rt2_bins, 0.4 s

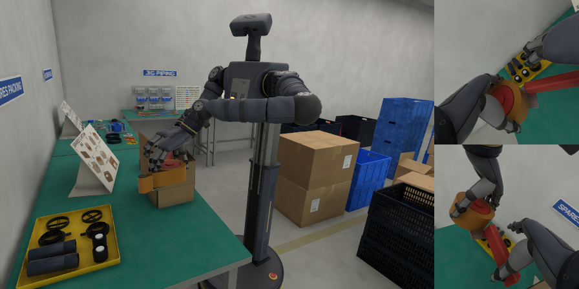R 547 83 289, 37 13 -92, 90 18 39, 96, tips 16 -15 122, 21 107 124, 4 109 124, -12 110 121, -28 107 100. L 573 199 296, 1 2 -100, -98 22 0, 96, tips 14 8 123, 22 -109 122, 3 -108 125, -13 -107 121, -29 -101 104. Base. Camera 900 895 625, -57 -77 -30, -81 58 5

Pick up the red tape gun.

0 128 129 121 129 127 128 0 127 128 128 128 128 128 128 128 128 128 128 128 128 128 128 128 128 129 128 128 128 24 129 129 128 128 128 128 128 128 128 129 129 128 128 125 126 128 128 128
